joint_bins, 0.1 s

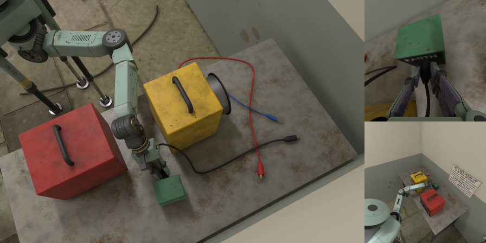R joints -38 98 82 82 106 70 -7, 951 -58 65, 60 -8 -80, -54 -77 -34, 22. Torso joints 565. Base. Camera 1130 -140 1082, -23 26 -94, 77 63 -1

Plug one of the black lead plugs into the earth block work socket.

127 128 128 129 128 128 128 0 128 128 128 128
